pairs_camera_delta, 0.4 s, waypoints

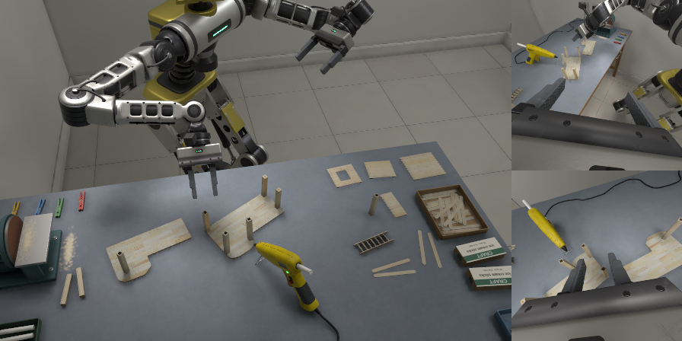R -131 57 1188, 14 99 -4, -98 14 -13, 42. L 165 -317 1356, -69 72 -2, -52 -48 71, 110. Camera 1056, 0 -69 -72

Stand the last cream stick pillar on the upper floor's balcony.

R: position x=+161 y=-28 z=+27 rotation rx=-0.7 ry=-18.0 rz=-19.6 | L: position x=+0 y=+0 z=+0
